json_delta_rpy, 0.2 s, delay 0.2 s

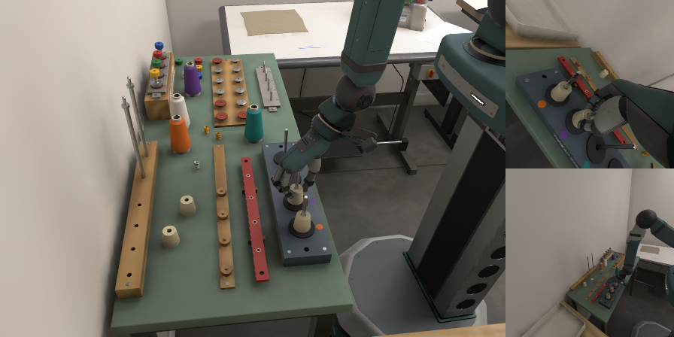R 483 94 906, -3 -3 -100, 98 21 -4, 21, tips 15 32 125, 23 67 124, 3 68 124. Base. Camera 669 683 1513, -11 -74 -67, -99 14 0

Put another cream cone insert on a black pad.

{"arm": {"grip": 0.06}}
